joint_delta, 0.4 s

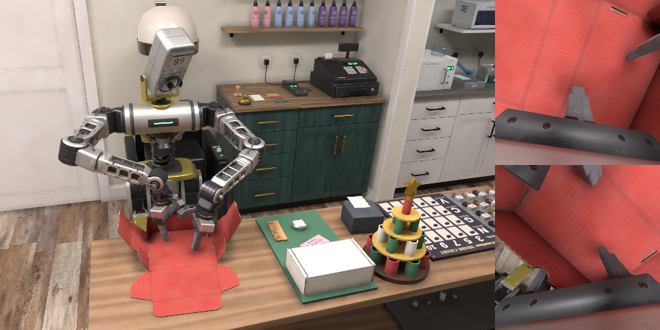R joints 92 21 -108 94 93 -62 20, 436 -14 20, 3 19 -98, 79 -60 -9, 74. L joints 80 20 -90 67 93 -71 -40, 540 51 17, 3 -28 -96, -100 -8 -1, 0. Torso joints 407. Base. Camera 1707 -110 906, -86 25 -44, 26 97 3

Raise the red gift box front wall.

R466491516413539493370501 L488477502436498508500500 T498
